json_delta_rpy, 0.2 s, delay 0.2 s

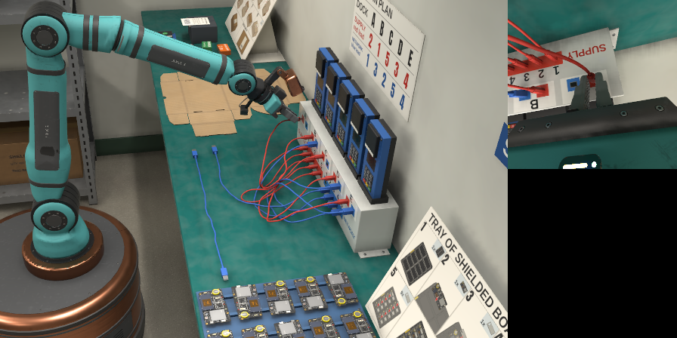R 811 -26 113, 74 1 -67, -1 100 0, 12. Base. Camera 305 -1656 1098, 19 80 -57, 98 -21 3

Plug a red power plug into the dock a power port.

{"arm": {"position": {"x": 3.6, "y": 0.0, "z": 0.4}, "grip": 0.00}, "base": {"forward": -0.3, "left": 0.0, "turn_left": 0.0}}
